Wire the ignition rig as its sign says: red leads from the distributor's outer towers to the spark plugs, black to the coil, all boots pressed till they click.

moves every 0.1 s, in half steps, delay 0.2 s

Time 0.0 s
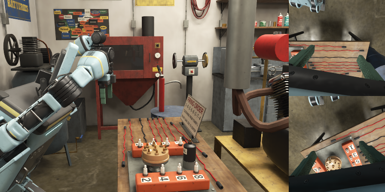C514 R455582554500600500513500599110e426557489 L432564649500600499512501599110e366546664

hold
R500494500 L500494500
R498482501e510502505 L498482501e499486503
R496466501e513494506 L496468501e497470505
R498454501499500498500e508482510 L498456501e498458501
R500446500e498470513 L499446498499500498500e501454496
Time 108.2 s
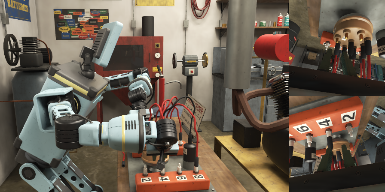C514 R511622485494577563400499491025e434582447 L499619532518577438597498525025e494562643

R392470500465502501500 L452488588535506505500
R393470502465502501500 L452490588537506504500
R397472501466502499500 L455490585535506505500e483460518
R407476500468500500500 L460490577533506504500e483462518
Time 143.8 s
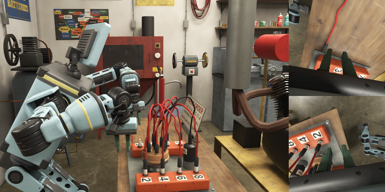C514 R480615485504598517400504501025e411585448 L488631606512598487595493530025e461562686

B501531499
B501528499
B501523500
B500518500
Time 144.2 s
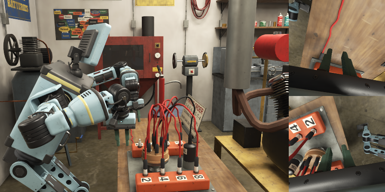C514 R479614499504599517400504501025e410585462 L487631620512598486595493530025e460562700

B500511500
hold
hold
R501506508498500501500 L499502509503500501500 B500500500
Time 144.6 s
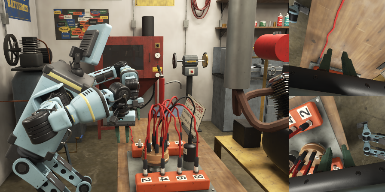C514 R478614505504599516400504502025e409585467 L486631625512598486595493530025e460562705

R500508525494500500500 L494504525507502502500
R499512547487498498500 L489510548512502504500
R500520563481498500500 L486514564518502504500
R500526576477498499500 L484516577523504505500e482490529
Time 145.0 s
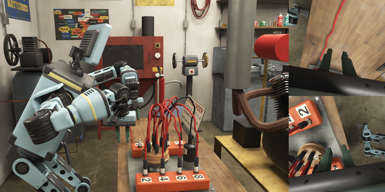C514 R479616510504599511400504501025e412584467 L485632630510599491595493529025e459562708

R500530589475498500500 L481518589526506508500e480488530
R500530593473498501500 L479520596526504508500e479492532
R500530593473498501500 L479520596526504508500
R500530593474498498500e610472562 L479520596528504508500
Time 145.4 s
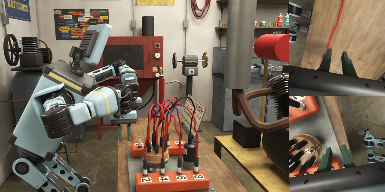C514 R479622528504600492400503499025e430580473 L481636649505599509597493525025e454561715

R501530590474498498500 L479520596528504508500
R501528590472498499500 L479518594526504508500
R500530593473498501500e608472614 L481518593526504508500e481500525
R500532595475498500500e595454633 L481520593528506508500e482494521
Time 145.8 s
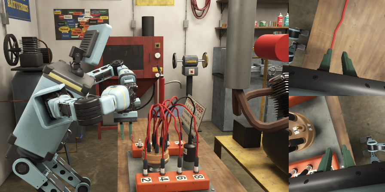C514 R479629548504596472400503496025e455574490 L477640670501596528598494520025e450562722

R503530592475498500500e578448643 L483518586528506508500
R505534591472496499500e565458655 L484518577528504508500
R509536590472496499500e552486660 L486518566528504508500
R511540589472498499500e537502659 L491516554528504508500
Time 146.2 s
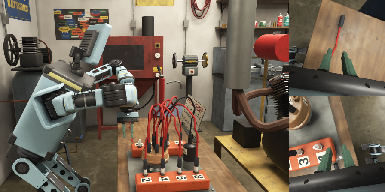C514 R480636569505588453400502494025e473565521 L473644689497588547599496515025e447561726

R514542584473498501500e520508654 L495514542528504508500
R513540576475496500500e509524634 L497512535526504508500
R512534566478496499500e502534605 L497510528522504508500
R507524546485498499500 L498508520516504503500
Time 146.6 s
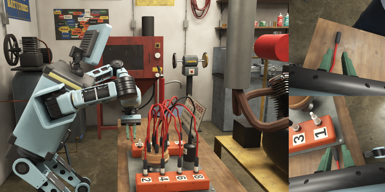C514 R483645587505576436400500492025e479568554 L472647699494576564599499511025e450563723

R506516530491498499500 L498506511511502501500
R503508514 L497502505
R501502504500500500500 L501500502501500502500
hold
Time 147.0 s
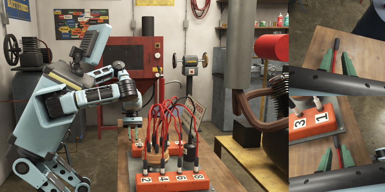C514 R484649594506571430400500491025e478573566 L471649702494571571600500510025e452564721

L500500500500500500500
R499502498 L500502500
R501510489 L498510511
R503520478 L496520525
R506530466 L496530537500498500500
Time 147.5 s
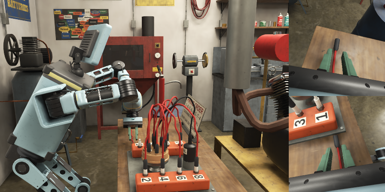C514 R484649594506571430400500491025e479573565 L472649703493570571600500509025e451565722

R504536461 L495536542e484530533
R502532470 L494532532500498500500e484534533
R502524482 L496526520e489528523
R501516491e501502496 L499516509
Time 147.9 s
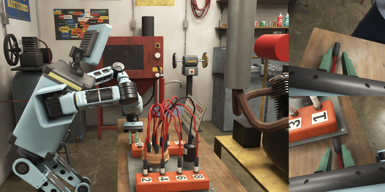C514 R485656587506571430400500492025e480576560 L470656711492570571599500511025e449571728

R501510496 L501510504
hold
hold
R499508498501500502474 L500506500498500501475
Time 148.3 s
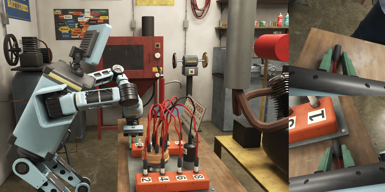C514 R486658585507571430400501491025e480577560 L470658712492570571599500511025e448572728

hold
hold
L501506502499500498500
R497506499 L501504502
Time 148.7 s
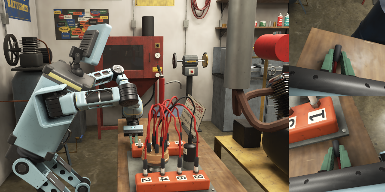C514 R486658585507571430400501491014e480577560 L470658712492570570599500511015e448572728

R497498499 L503498501
R498488501 L503488497
R499468498504502499500 L503470491496500499500
R498450494509506495500 L502458482491500499500
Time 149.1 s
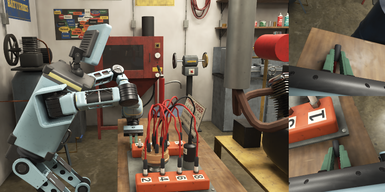C514 R486658585506571430400500491014e480576559 L470658712492571570599500511014e448572729

R499432484516508492500 L506452475484500497500
R499424473522512490500 L511450469478500497500
R498420463527516487500e478430404 L513450464472500497500
R497420459529518486500 L512452460468500498500
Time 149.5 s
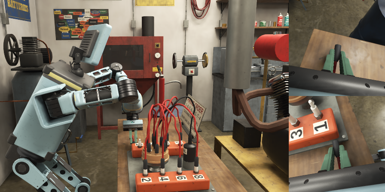C514 R485646583507577436400505496014e478566547 L471649708494577564599499511014e443566732

R497418459532516487500 L512452460467500496500
R498420456532518487500 L514454459467500496500
R497428454530518488500 L513458451467500496500
R500438451530518488500 L513462439465500497500
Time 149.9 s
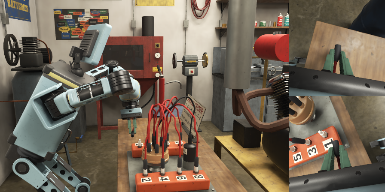C514 R485628574509589455402515511014e470554523 L474638699495590544599500511014e437562737

R502456451531518485500e438496396 L514468423467502496500e501490496
R504470450531516485500e436512399 L514474411467502496500e512490485
R506480447532516487500e439542400 L515480400467500496500e521494480
R507486447532518487500e436558405 L516484396465500497500e528500476
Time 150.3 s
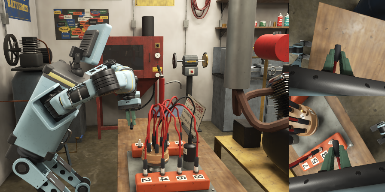C514 R485616563514596475406521528014e456554500 L477631684498598520599500510014e437561736

R509490444532518487500e428560412 L516484391465500497500e530502475
R507488447531516485500e425564422 L515482389465500495500e529506473
R507488447531516485500 L514482390466500494500e529506473
R507488447531518485500 L512484392467500496500e530508471
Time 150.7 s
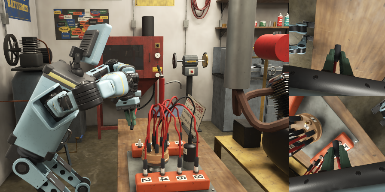C514 R486612551522597496413521545014e441567481 L480627661500600495599500510014e443561730

R507486447531518485500 L516482391465500497500e532516470
R507488447532516487500 L516484391465500497500e532520470
R507488447532516487500 L517484393466500494500e532516464
R508490449529516486500 L514484392466500494500e532516462
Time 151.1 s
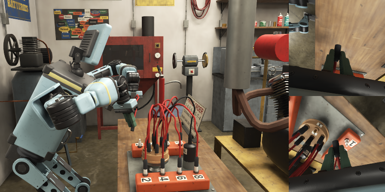C514 R487610539534593515422518560014e422578470 L483623637503595470599500510014e450564723

R511494458527516487500 L514488392470500498500e535520454
R514500468524514490500 L516492391473502496500e538518443
R520510478521510493500 L516500391480500496500e538518437
R523514486517508494500 L516504391482500498500e537520428
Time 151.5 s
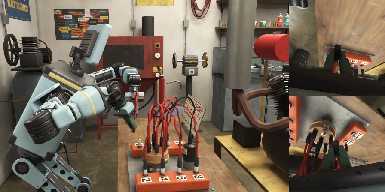C514 R489608529545584530432511572014e407587467 L486620613505586449599500510014e458567712

R525518492513508494500 L516508391485500499500e535518421
R526520495511508494500 L516510391487500498500e531520416
R527520497513506494500 L516508391489500498500e526518413
R527520497513506494500e496502499 L517510395489500498500e519520413
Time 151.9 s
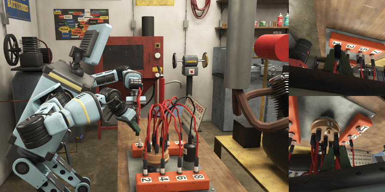C514 R494611526551578536437506577014e403589466 L489621589506578438600500510014e465571695

R524518496511506496500 L516508402489498498500e513520420
R520514496509506497500 L512510416489498498500e509522427
R515510499505504496500 L509506440493500498500e504514448
R509506501503502497500 L506504462496500499500
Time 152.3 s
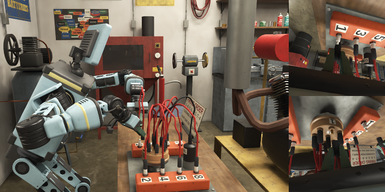C514 R500615525556573540441501580014e403590466 L492623567507573432600500510014e468576677

R504504501 L504502482
hold
hold
hold
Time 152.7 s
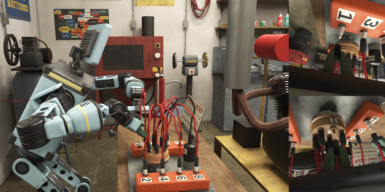C514 R502617525558571541442500581014e403590466 L493624559507571430599500510014e468577672

hold
R498508501 L499510503
R497518499 L499518504
R497522499 L501522502
R498520501 L500522500
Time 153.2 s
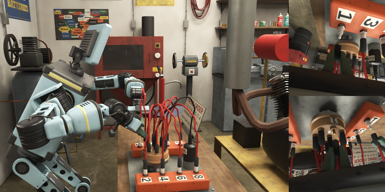C514 R502617525558571541442500581014e403590466 L493624560507571430599500510014e469578673

R500518500 L500520500
R500518500 L500518500
R500518500 L500520500
R500520500 L500522500
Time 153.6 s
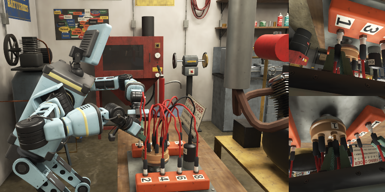C514 R501622525558571541442500581014e402590466 L493629560507571430600500510014e469581673

R500516500501500502500 L501516502
L501516502
hold
hold
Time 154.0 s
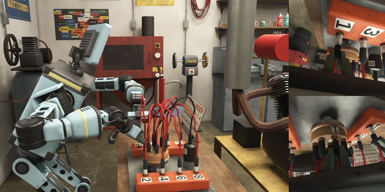C514 R501624525558570542442500581014e401590466 L493631560508570429599499510014e469583673

R500522500 L501526502
R500536500 L501540502
R500544500 L501548502e500514494
R500544500 L501554502
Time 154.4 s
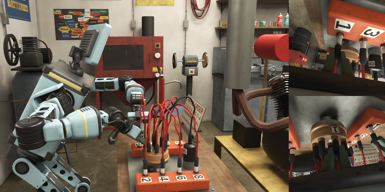C514 R501625525559569542442501581014e401590466 L493632560508569428599499510014e469584673

R500544500 L501548502
R500540500 L501546502
R500524500 L501528502
R500506500 L501508502
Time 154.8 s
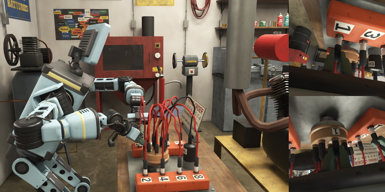C514 R501626525561567542442502581014e400590466 L493633560508568427599499510014e469584673

R500502500 L501504502
hold
hold
hold
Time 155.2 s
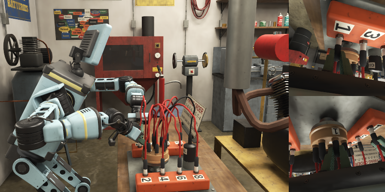C514 R501626525558570542442500581014e401590466 L493633560507570429600500510014e469583673

L500500500500500500500
hold
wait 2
R498502501499500503511 L500500500500500500511
hold
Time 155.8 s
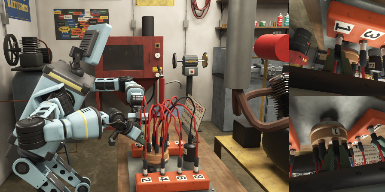C514 R501626525558570542442500581014e401590466 L493633560507570429600500510014e469583673

hold
R502500499500500500500
R499498498 L501498502
R494492496 L499494509
R486482490 L498486520502500499500
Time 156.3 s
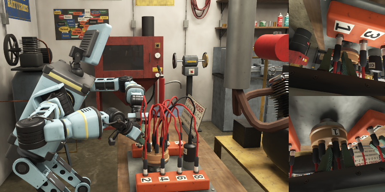C514 R501626525557571541442500581025e401590466 L493633560507570429600500510025e469583673

R478472484 L497474528
R472466480 L495464535
R469464477502498499500 L494462538498500501500
R472466480 L495466535
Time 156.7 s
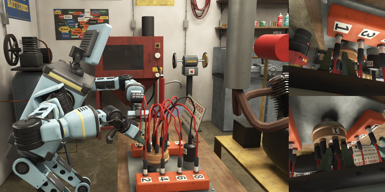C514 R498621522557571541442500581025e396591466 L493629564508571430600499510025e469580679

R480474486 L498474526
R489486491 L499484515500502500500
R494494496
hold
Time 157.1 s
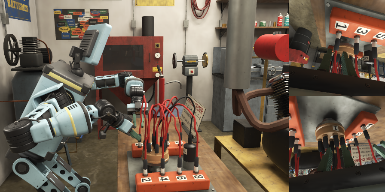C514 R492615518557570542441499581025e391593467 L492622571507570429600500510025e468577685

hold
R497496497499500498535 L499496504500500500535
R491488492 L500488513e496486514
R483478487 L499478522
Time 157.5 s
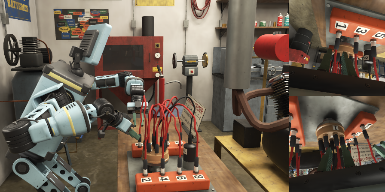C514 R492614518557570542441499581025e390593467 L492621572507570429600500509027e468577685

R475470483 L498470530
R469464477e479516505 L496462537
R466460474 L495458542
R471462476 L494462540
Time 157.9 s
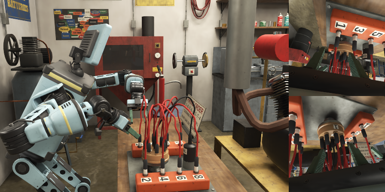C514 R487609515558570542441500581060e386596468 L492616577507570429600500509060e466573692

R474468479500502500500 L497470535
R480476486 L500476525
R489486491 L499484515501500502500
R496494495
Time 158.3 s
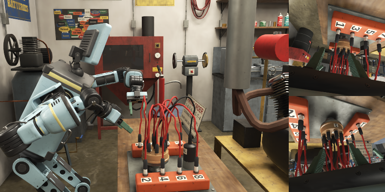C514 R481601510559569542442500581060e382598468 L491608585507570429600500510060e464571699

R499498498
L500500500
hold
hold
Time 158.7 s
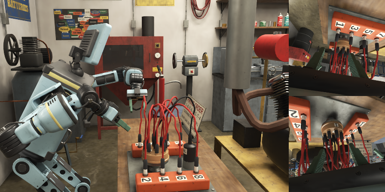C514 R480600509559570542442500581060e382598468 L491607586507570429600500510060e464571699

hold
hold
hold
hold
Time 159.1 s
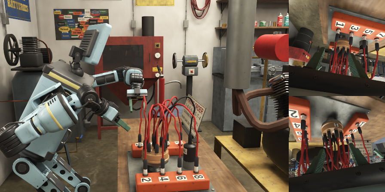C514 R480600509559570542442500581060e382598469 L491607586507570429600500510060e464570699

hold
hold
hold
hold
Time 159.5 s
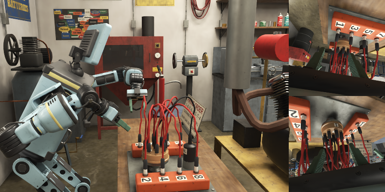C514 R480600509558570542442500581060e382598468 L491607586507570429600500510060e464570699

done
